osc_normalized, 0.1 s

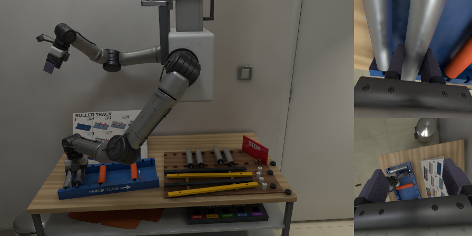R 635 -90 540, 50 0 -87, 0 -100 0, 94. L 532 99 60, 0 0 -100, -99 -14 0, 30. Base. Camera 95 1270 810, -2 -93 -37, -100 4 -3

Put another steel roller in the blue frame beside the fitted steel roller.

[0.000, 0.000, 0.000, 0.000, 0.000, 0.000, -1.00, -0.002, 0.001, -0.036, 0.000, 0.000, 0.000, 0.48, 0.000, 0.000, 0.000]
